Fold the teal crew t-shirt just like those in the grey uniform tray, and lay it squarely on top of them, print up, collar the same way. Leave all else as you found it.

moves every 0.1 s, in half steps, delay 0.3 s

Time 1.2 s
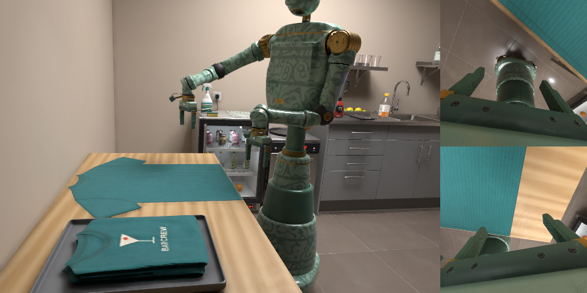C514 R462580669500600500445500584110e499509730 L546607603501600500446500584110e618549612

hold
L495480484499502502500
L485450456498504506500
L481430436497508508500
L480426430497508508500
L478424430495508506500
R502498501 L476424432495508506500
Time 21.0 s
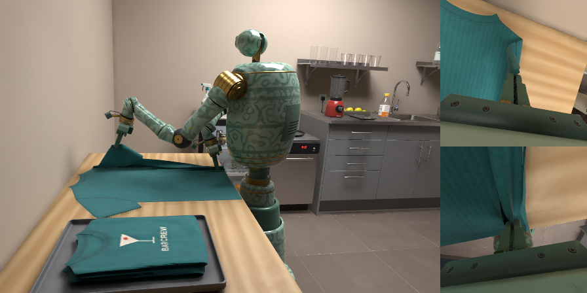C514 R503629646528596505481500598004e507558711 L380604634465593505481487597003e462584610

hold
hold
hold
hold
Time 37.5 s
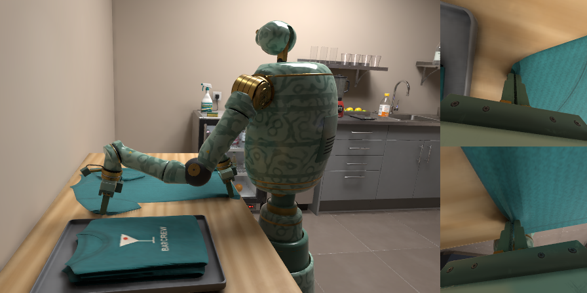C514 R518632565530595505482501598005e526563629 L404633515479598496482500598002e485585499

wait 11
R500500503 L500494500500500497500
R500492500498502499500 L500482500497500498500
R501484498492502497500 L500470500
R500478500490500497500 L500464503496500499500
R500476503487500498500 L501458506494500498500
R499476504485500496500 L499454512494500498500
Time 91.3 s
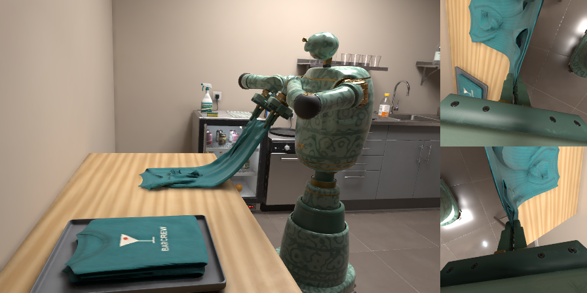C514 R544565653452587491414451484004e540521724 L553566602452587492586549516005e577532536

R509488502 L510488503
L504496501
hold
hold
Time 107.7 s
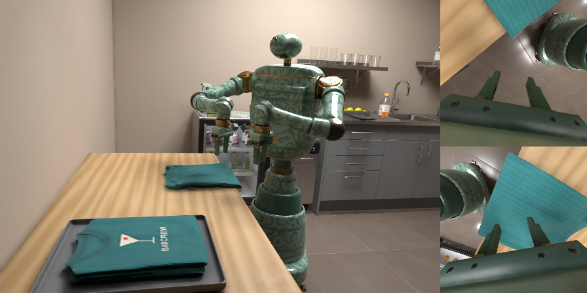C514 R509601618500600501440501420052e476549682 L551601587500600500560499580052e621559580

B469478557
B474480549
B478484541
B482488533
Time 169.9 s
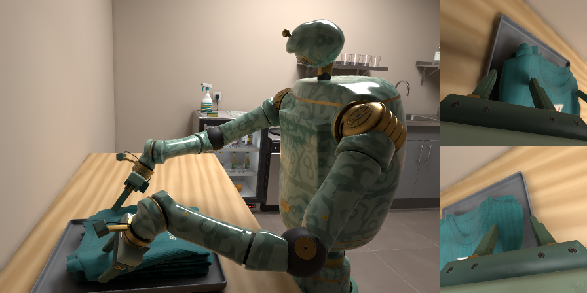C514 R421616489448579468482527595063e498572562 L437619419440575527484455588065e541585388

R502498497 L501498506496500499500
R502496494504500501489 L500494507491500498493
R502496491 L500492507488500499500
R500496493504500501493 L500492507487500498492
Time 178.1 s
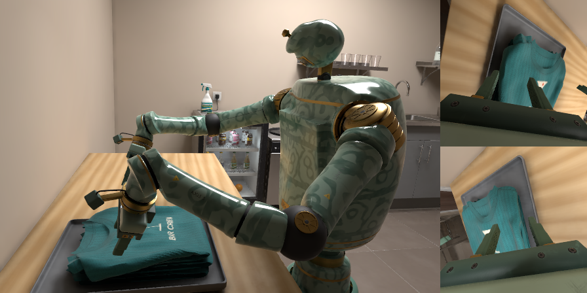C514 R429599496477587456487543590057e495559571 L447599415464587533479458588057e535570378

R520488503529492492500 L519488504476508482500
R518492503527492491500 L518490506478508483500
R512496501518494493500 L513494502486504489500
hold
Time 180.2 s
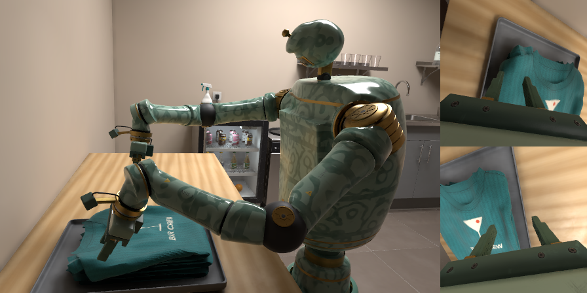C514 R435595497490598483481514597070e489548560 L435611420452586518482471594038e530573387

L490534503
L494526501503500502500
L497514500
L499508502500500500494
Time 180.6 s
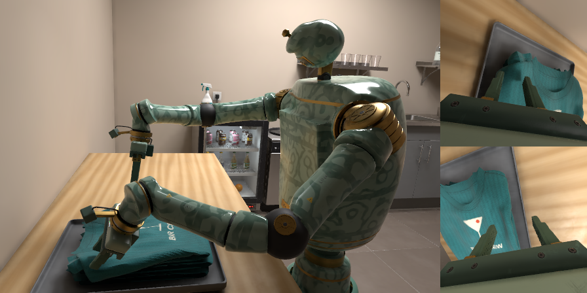C514 R435595497490598483481514597070e489548560 L431617421444580521483464592038e531577389

L499502504
L500498507500500500490
L500496507497500500500
L501496506496500499496
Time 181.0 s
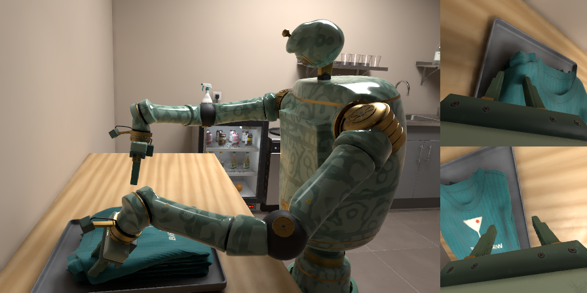C514 R435595497490598483481514597070e489548560 L430621421444580522483463591037e531578390

L500496507496500499500
L500496507496500499495
L501496506496500499500
L499498504496500499495
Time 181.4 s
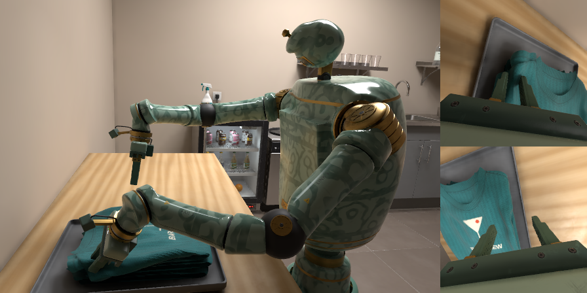C514 R435595497490598483481514597070e489549560 L430620422444580520483464592023e531578391

L499498504496500499500
L500496507496500499493
L501496508497500500493
L500498507
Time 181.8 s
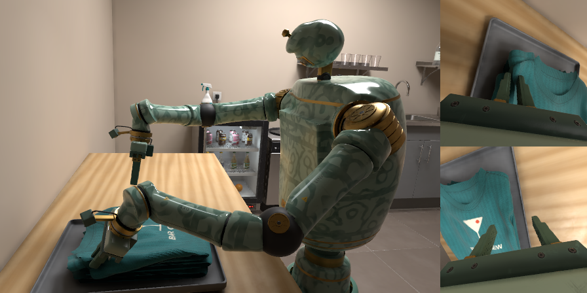C514 R435595497490598483481514597070e489549560 L430620423444581518483467593014e530577392

hold
hold
L502498501
hold
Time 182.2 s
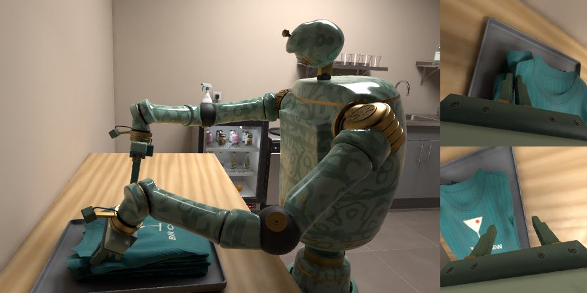C514 R435595497490598483481514597070e489549560 L429619425444582516483469594007e529577393

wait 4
L502488501498500499500
L502476504494500498500
L502470507491500498500
L504470508493500500500
L502470507494500498500
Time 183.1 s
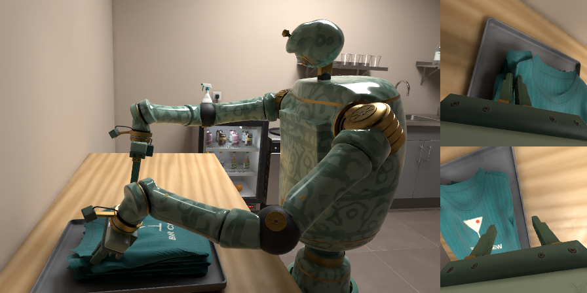C514 R435595497490598483481514597070e489549560 L429618425445582516482470594007e528576393

L504470505494498498500
L502470507491500498500
L504470508491500498500
L502470507493500500500
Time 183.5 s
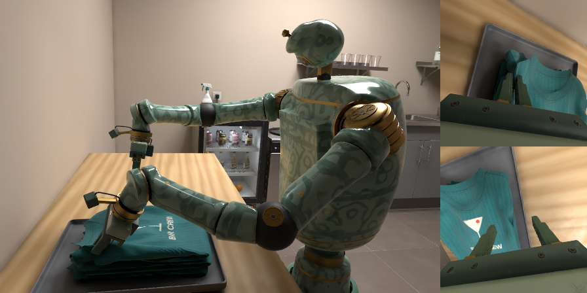C514 R435595497490598483481514597070e489548560 L430612426446583511482476595007e526574393

L502472507494500498500
L502482504496500499500
hold
hold
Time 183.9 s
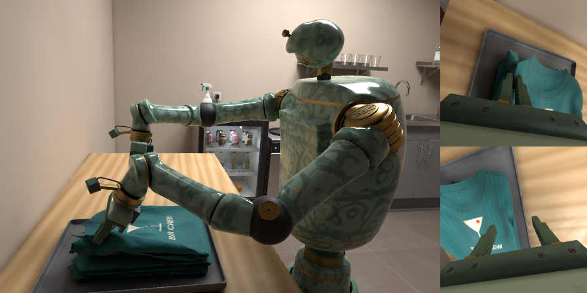C514 R435595497490598483481514597070e489548560 L430607428446584507482481596007e525572394

hold
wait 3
L500504507494500498500
L499510514490500497500
L497510520487500498500
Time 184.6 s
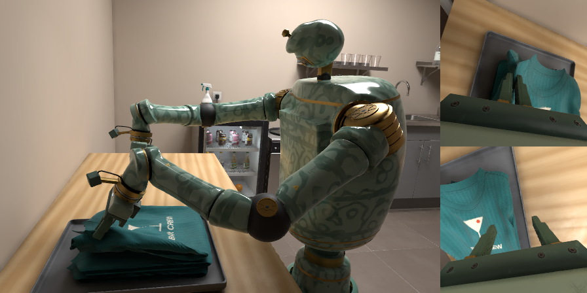C514 R435595497490598483481514597070e489549560 L430605428447584505481483597007e524571394

L496510519486500499500
L496512515488500499500
L496516512491500498500
L496518509
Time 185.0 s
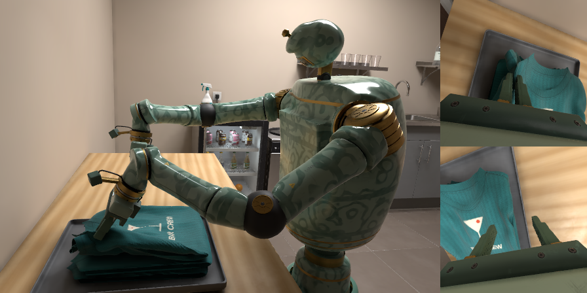C514 R435595497490598483481514597070e489548560 L430607431448586499481490598007e521571399

L496518509497500500500
L499518502504500501500
L502514494513500502500
L501514488518500503500
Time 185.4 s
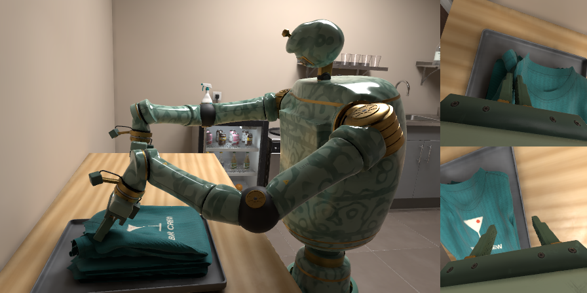C514 R435595497490598483481514597070e489548560 L429610433449586494481495598007e520571402

L501512488519500504500
L502512487524500505500
L505510484526500505500
L503508482528500506500
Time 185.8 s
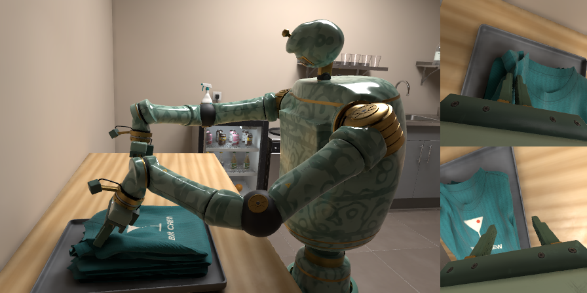C514 R435595497490598483481514597070e489549560 L428613432448585500481488598007e522573401

L503506482529502505500
L503506482529500505500
L502504484528500506500
L502506484528500506500
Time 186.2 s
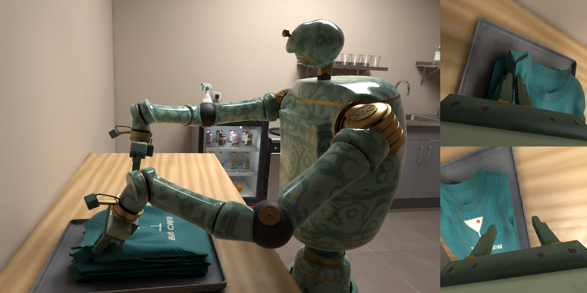C514 R435595497490598483481514597070e489549560 L429616429445582515482470594007e527576395

L502504484526500505500
L503502490518500503500
hold
hold
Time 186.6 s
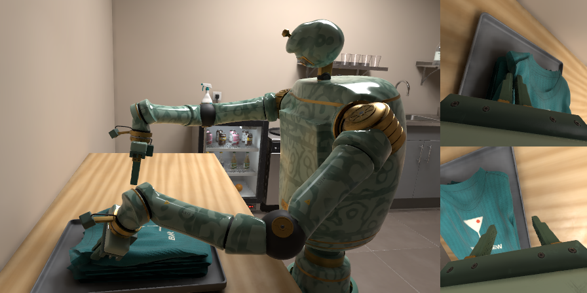C514 R435595497490598483481514597070e489549560 L429617426442575532484451586007e532579391

hold
hold
hold
L500498500510500503500
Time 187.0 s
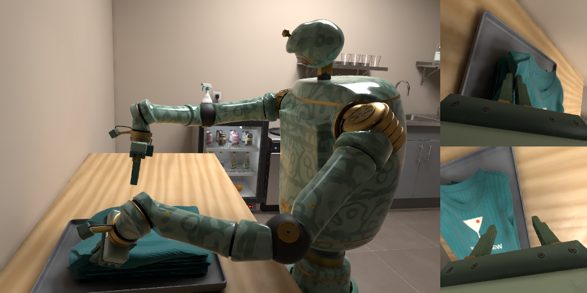C514 R435595497490598483481514597070e489549560 L429617425441571538484444581007e533580390

L500498500521500506500
L502500501526500505500
L502500501524500505507
L500500500515500504500
L501500496506500502512
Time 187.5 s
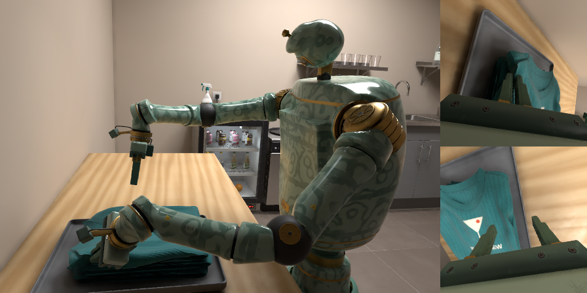C514 R435595497490598483481514597070e489549560 L429617425440567542485438577007e534581390

L503500492
L504498488
L504494485
L503490482
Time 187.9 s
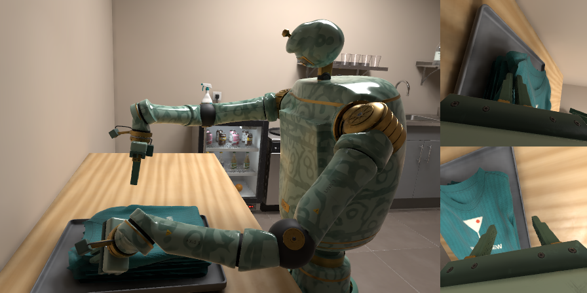C514 R435595497490598483481514597070e489549560 L429617425438561550487429570007e536582390

L504486478
L507484475
L508482473
L507480475498500499507
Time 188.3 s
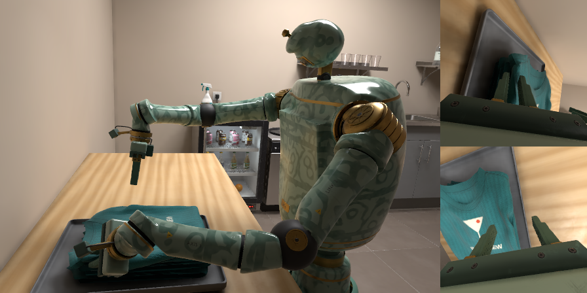C514 R435595497490598483481514597070e489549560 L430617422438561550487429570019e536582389

L510470487493502492500
L514464501485504486512
L518460506482506484500
L520462507480506483506
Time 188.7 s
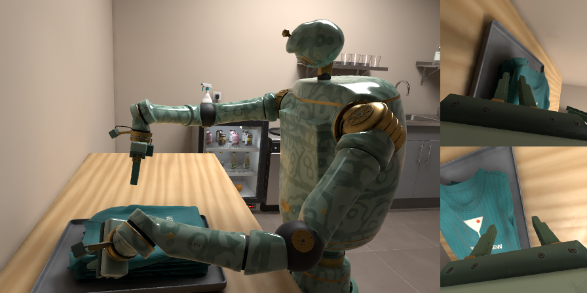C514 R435595497490598483481514597070e489549560 L431613416438561550487430570020e538580385

L519464504480506483500
L519464504479506484506
L520466507482508484500
L520468507480508483507
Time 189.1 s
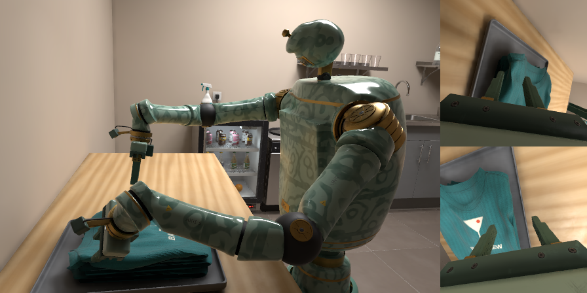C514 R435595497490598483481514597070e489548560 L434606417447572544483440578038e535574382

L519470504480506483500
L519472504480506483506
L519474504482506484500
L518478506482506484506
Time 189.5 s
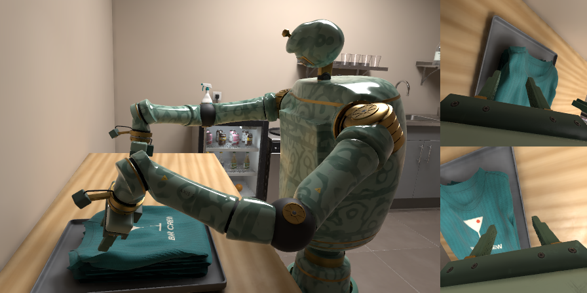C514 R435595497490598483481514597070e489549560 L438599418458584535480454586051e530567381

L519480504480506483500
L521484506480506483507
L521486506480506483500
L518490503482506484500
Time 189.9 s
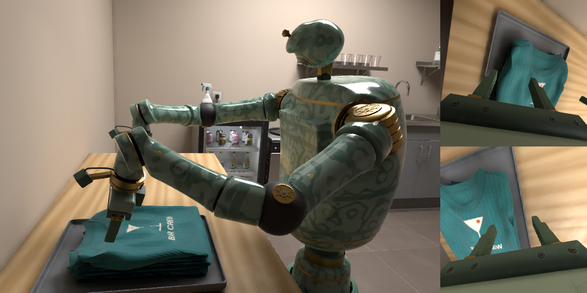C514 R435595497490598483481514597070e489548560 L442594419469592525479468593063e525560382

L512494501487504490500
L506498502495502496500
hold
hold
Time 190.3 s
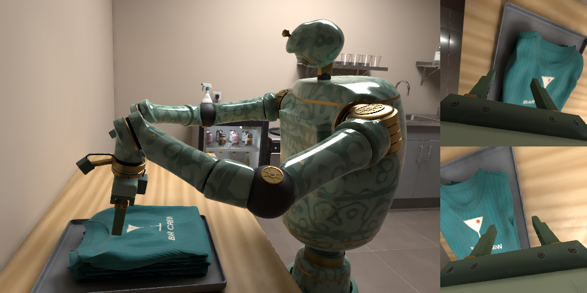C514 R435595497490598483481514597070e489548560 L446591419482598513481484597070e521554385

R513492502500500500504 L512492504500500500504
R525484504503500500508 L525486507498500499508
R535474504 L537478508
R540470503503500500504 L541476509498500499504
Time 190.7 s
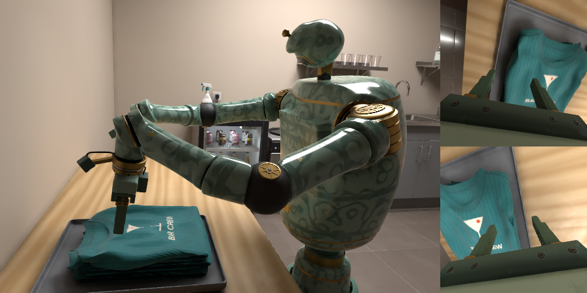C514 R435595497490598483481514597070e489549560 L446591420483598511481486597070e520553386

R544468505 L547472511
R549466505501500498504 L550470513500502497504
R554462505 L556466515500502497500
R556460505501500498504 L559464515500500497504
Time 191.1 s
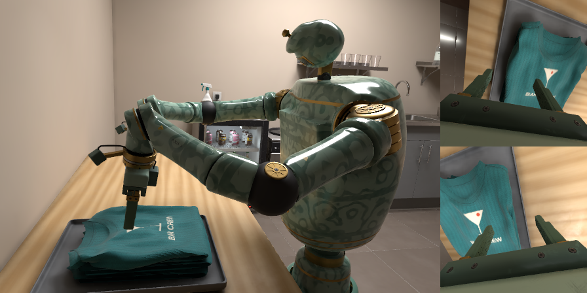C514 R443590498489598485481512597082e489545566 L454587421484598509481488597082e524551380

R560458507503500500500 L562464514500500497500
R561456506503500500504 L564462516498500496504
R561456506 L565462517
R561456506502500497504 L565462517498500499504
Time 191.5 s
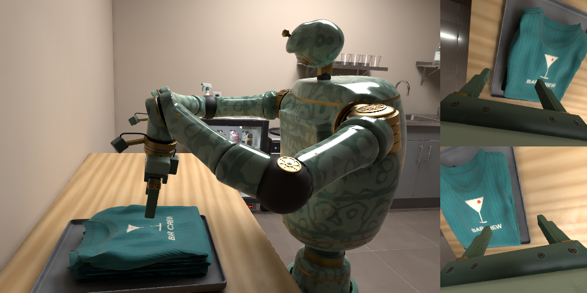C514 R452583499490598486481512597090e490541570 L464581424485598509481488598090e526548376

R561458506 L564462516498500499500
R558458506504500498504 L562462514498502496504
R556460505 L558464513e508470489
R552462504501500498504 L555468514500500497504
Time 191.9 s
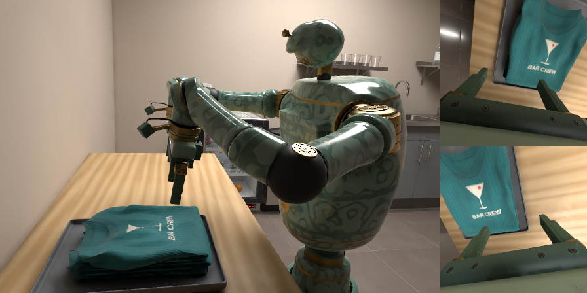C514 R465575500490599488481510598098e491534575 L477573427486599507481490598098e530540371

R546468505501500498500 L550472513
R542470504501500498504 L544472511500500497504
R538474503504500498500 L537476511
R528478503 L530482507497500498500
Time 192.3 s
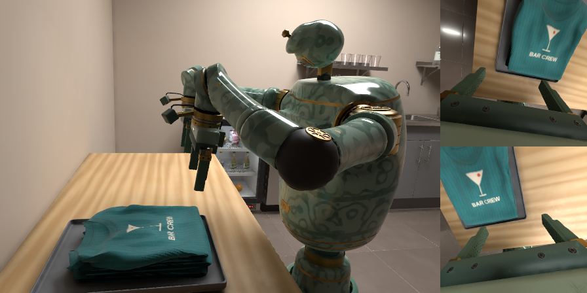C514 R476567502490599489481509598106e493526578 L489566430487599506482491598106e532534368

R516488502 L518490503
hold
hold
hold
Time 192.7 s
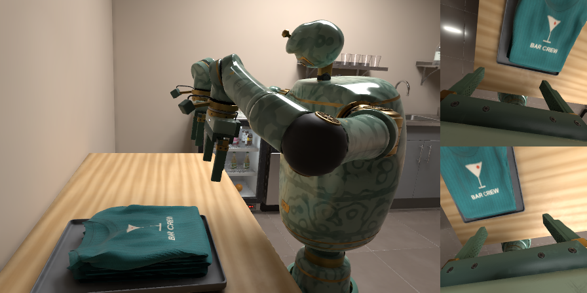C514 R484561502491599491482507598110e494520578 L497561432488599505481493598110e533527367

hold
hold
hold
hold
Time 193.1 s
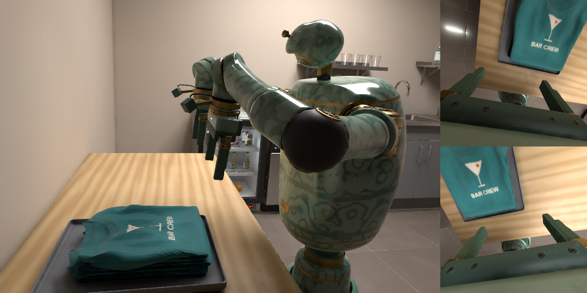C514 R484561503491599491482507598110e494520579 L497561432488599505481493598110e533527367

hold
hold
hold
hold
